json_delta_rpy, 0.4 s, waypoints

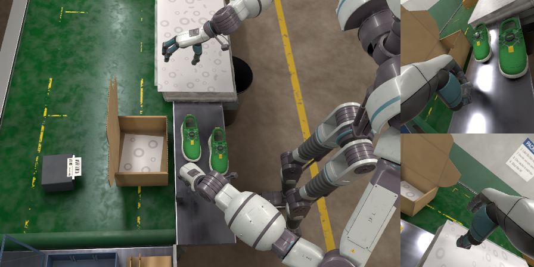R 605 -320 226, 22 0 -98, 98 0 22, 92, tips 22 2 153, 30 114 155, 6 114 154. L 573 153 54, 1 1 -100, -58 81 0, 0, tips 24 -44 134, 28 -66 136, 9 -54 93. Base. Camera 692 777 1480, -10 -51 -85, -100 5 8

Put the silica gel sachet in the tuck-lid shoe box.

{"right": {"position": {"x": -0.1, "y": 0.0, "z": -0.5}, "thumb": {"thumb_x": 0.1, "thumb_y": -0.4, "thumb_z": 0.0}, "index": {"index_x": 0.0, "index_y": 0.5, "index_z": -0.5}, "middle": {"middle_x": -0.1, "middle_y": 0.7, "middle_z": 0.0}}, "left": {"position": {"x": 0.5, "y": 0.7, "z": 1.4}, "rotation": {"roll": -0.1, "pitch": 0.1, "yaw": 0.0}, "thumb": {"thumb_x": 0.9, "thumb_y": -6.6, "thumb_z": -2.9}, "index": {"index_x": 1.3, "index_y": 6.4, "index_z": -3.8}, "middle": {"middle_x": 0.0, "middle_y": 1.0, "middle_z": -4.0}}}
